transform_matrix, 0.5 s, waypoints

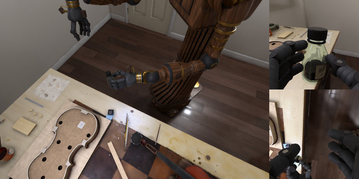R 715 -34 320, 8 21 -98, -55 -81 -21, 46, tips 0 -33 145, 23 31 147, 0 31 147, -23 31 147. L 616 200 172, 93 -34 -14, -36 -92 -16, 34, tips 0 27 144, 23 -19 146, 0 -25 146, -23 -25 146. Camera 632 699 847, -15 -50 -85, -95 30 0
right matrix: 0.830 -0.552 0.075 0.715 -0.555 -0.806 0.205 -0.034 -0.053 -0.212 -0.976 0.320; gripper: 0.046; thumb: 0.000 -0.033 0.145; index: 0.023 0.031 0.147; middle: 0.000 0.031 0.147; ring: -0.023 0.031 0.147
left matrix: 0.077 -0.356 0.931 0.616 -0.195 -0.921 -0.336 0.200 0.978 -0.155 -0.140 0.172; gripper: 0.034; thumb: 0.000 0.027 0.144; index: 0.023 -0.019 0.146; middle: 0.000 -0.025 0.146; ring: -0.023 -0.025 0.146

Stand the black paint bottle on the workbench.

right matrix: 0.831 -0.551 0.076 0.715 -0.554 -0.807 0.206 -0.034 -0.052 -0.213 -0.976 0.320; thumb: 0.000 -0.032 0.144; index: 0.023 0.031 0.146
left matrix: 0.076 0.065 0.995 0.513 -0.154 -0.985 0.076 0.368 0.985 -0.159 -0.065 0.151; gripper: 0.020; thumb: 0.000 -0.003 0.132; index: 0.023 -0.002 0.139; middle: 0.000 -0.005 0.140; ring: -0.023 -0.008 0.140
